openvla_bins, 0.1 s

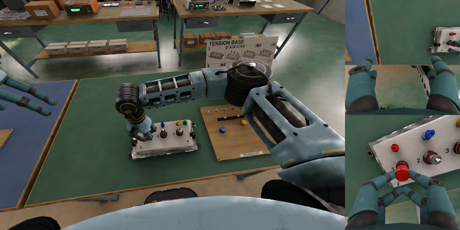R -119 86 522, 0 59 81, 98 15 -11, 19, tips 19 -18 130, 19 18 131, -19 5 127, -19 -5 127. L -400 -15 328, 0 58 81, 99 -11 8, 112, tips 19 66 131, 19 -66 131, -19 -66 131, -19 66 131. Base. Camera 570, 0 -58 -81

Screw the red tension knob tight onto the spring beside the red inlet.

126 126 129 128 153 162 11 128 128 128 128 129 129 128 128 128 128 127 129 128 128 128 128 128 128 255 128 128 128 128 128 128 128 128 128 128 128 128 128 128 128
